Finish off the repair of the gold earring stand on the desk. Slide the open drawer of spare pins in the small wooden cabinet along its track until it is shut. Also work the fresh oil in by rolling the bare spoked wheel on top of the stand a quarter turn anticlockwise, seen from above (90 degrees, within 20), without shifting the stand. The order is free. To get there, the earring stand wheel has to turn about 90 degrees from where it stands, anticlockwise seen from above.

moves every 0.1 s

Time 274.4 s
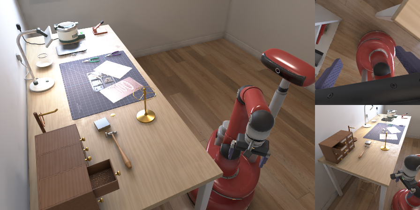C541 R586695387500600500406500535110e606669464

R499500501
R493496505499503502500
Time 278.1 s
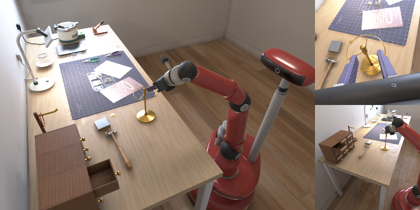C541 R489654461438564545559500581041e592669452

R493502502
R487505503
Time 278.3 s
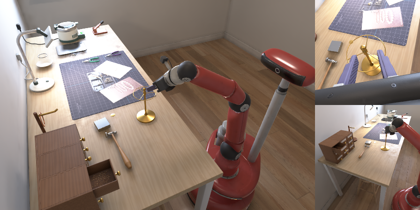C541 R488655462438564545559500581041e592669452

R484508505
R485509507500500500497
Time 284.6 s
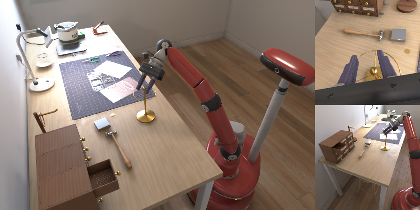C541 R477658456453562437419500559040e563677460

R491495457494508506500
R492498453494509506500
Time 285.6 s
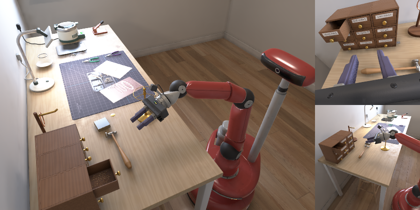C541 R474660403423533446442500582040e598668457

R506510449
R505510450
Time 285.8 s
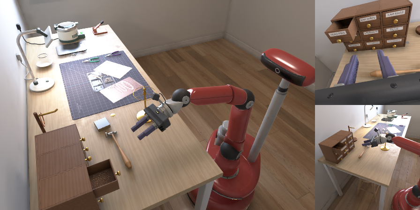C541 R475662392422533446443500582040e598668456

R503511450
R500510450
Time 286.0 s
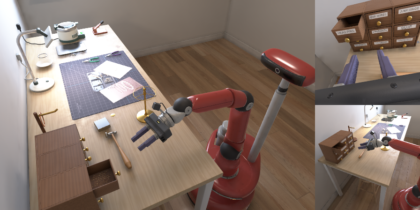C541 R476665381422533446443500582040e595669452

R493510451
R485509456
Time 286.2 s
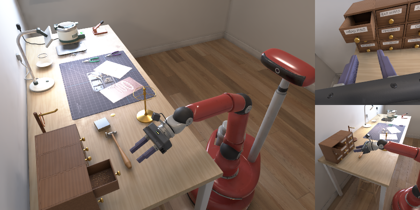C541 R475667370422533447443500582040e591669447

R478506465
R475503474
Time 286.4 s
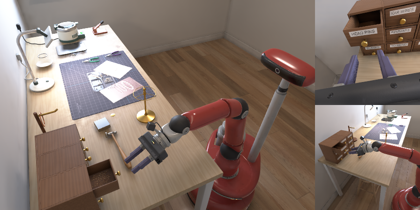C541 R470669361422533447443500582040e585671440

R475501484499500501500
R478500489499500502500
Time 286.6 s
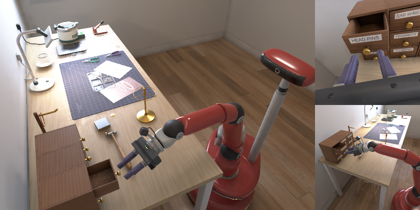C541 R464670357422533446443500582040e580673435

R479499492498500503500
R479499491497500504500
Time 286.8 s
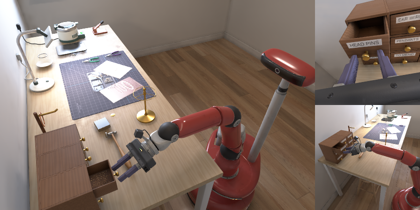C541 R460670355422531446443500582040e576675432

R476499490497500504500
R475499489497500505500
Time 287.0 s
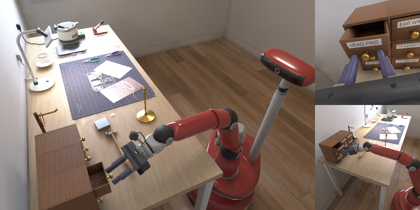C541 R454669353421528445443500582041e572677430

R474499489497500505500
R476499490497500504500
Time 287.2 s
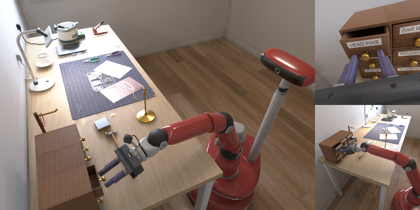C541 R449670350420523445443500582040e567679427

R481499492
R488499494
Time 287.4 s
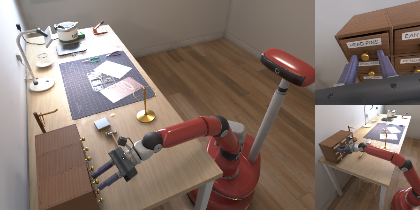C541 R444670348419521445444500583041e562682424

R494499498
hold
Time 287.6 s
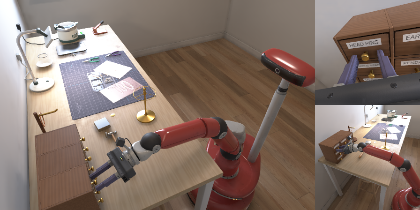C541 R443670348419522445444501583040e561683424

hold
R508498503500499501500
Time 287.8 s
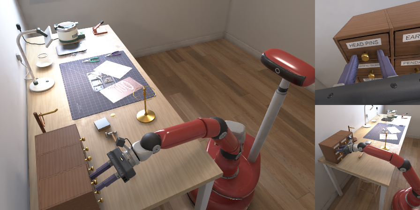C541 R443670348419521445444501583040e561683423

R519496509500499501540
R531492514500499501540
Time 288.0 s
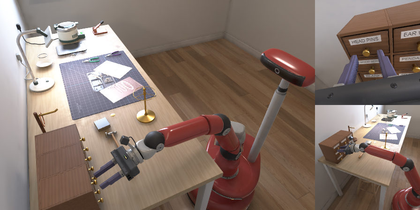C541 R448669350419521445444500583047e566680426

R535490516500500500540
R531489515501500500540
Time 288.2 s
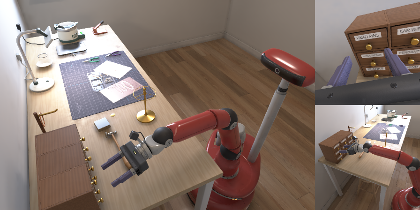C541 R456667353419521445444500583076e573676431

R524491511501500500540
R513494507500500500527
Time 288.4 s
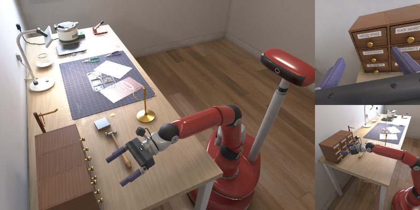C541 R460665355419521445443499582105e578674434

hold
hold
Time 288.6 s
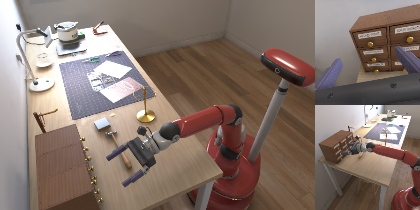C541 R460665356419521445443500582110e579673434

hold
R501499501
